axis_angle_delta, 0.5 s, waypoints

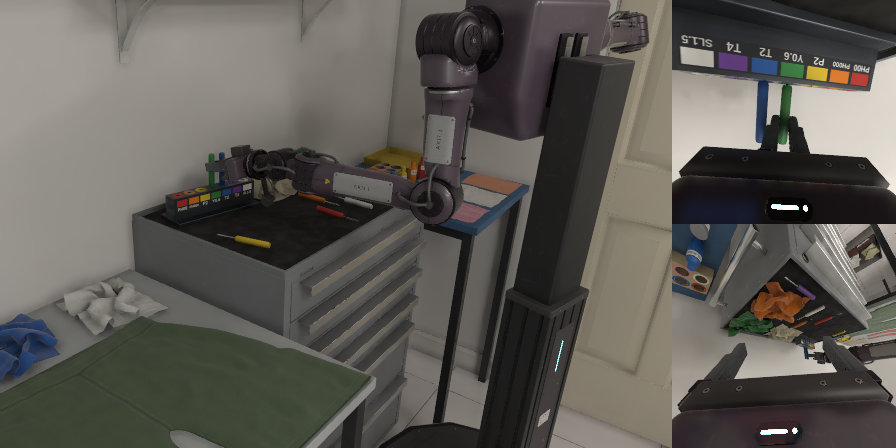R 404 -190 1158, 35 66 -67, -88 47 0, 110. L 577 418 1080, 93 27 -24, -27 96 0, 13. Base. Camera -652 1168 1545, 67 -64 -39, -67 -74 7

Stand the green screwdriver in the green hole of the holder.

right position: 0.0 0.0 0.0
left position: 0.0 0.0 -0.1; gripper: 2.8
base: 0.0 0.0 0.0
